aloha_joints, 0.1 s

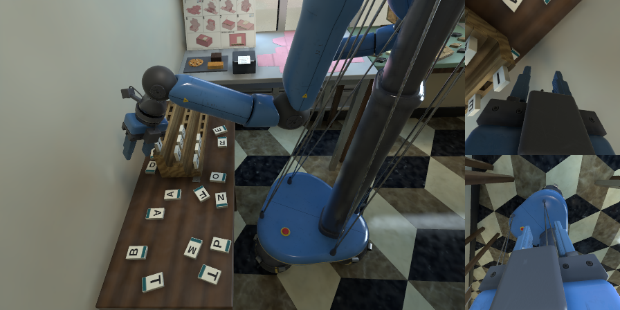R joints -6 -40 114 0 -70 35, 186 -204 804, 7 1 -100, -48 -87 -4, 44. L joints 29 3 113 -3 -86 124, 485 450 1003, 41 29 -86, 35 83 44, 44. Torso joints 787. Base. Camera 26 763 1489, 32 -60 -73, -91 -42 -5
[0.499, 0.048, 1.973, -0.055, -1.496, 2.173, 0.46, -0.099, -0.699, 1.992, 0.003, -1.222, 0.604, 0.46, 0.787, 0.000, 0.000, 0.000]

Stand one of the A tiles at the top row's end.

[0.663, 0.016, 1.902, 0.065, -1.412, 2.389, 0.46, -0.099, -0.698, 1.992, 0.002, -1.223, 0.604, 0.46, 0.787, 0.000, 0.000, 0.000]
